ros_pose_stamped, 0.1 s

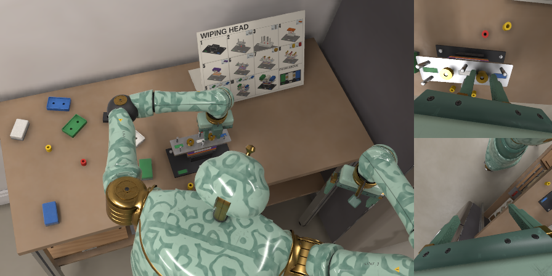R 300 -323 307, 0 0 -100, 0 100 0, 110. L 470 109 108, 0 0 -100, 48 -88 0, 32. Base. Camera -357 4 1506, 50 7 -86, 30 -95 9
right_pose: {position: {x: 0.2998, y: -0.3231, z: 0.3073}, orientation: {x: -0.001, y: 1.000, z: 0.000, w: 0.000}}
right_gripper: {position: 0.1100}
left_pose: {position: {x: 0.4700, y: 0.1087, z: 0.1082}, orientation: {x: 0.969, y: 0.246, z: 0.001, w: 0.001}}
left_gripper: {position: 0.0323}
base: {forward: 0.0000, left: 0.0000, turn_left: 0.000}

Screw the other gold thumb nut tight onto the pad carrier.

right_pose: {position: {x: 0.2998, y: -0.3232, z: 0.3073}, orientation: {x: -0.001, y: 1.000, z: 0.000, w: 0.000}}
left_pose: {position: {x: 0.4704, y: 0.1085, z: 0.1089}, orientation: {x: 0.872, y: 0.490, z: 0.000, w: 0.001}}
base: {forward: 0.0001, left: -0.0001, turn_left: 0.000}
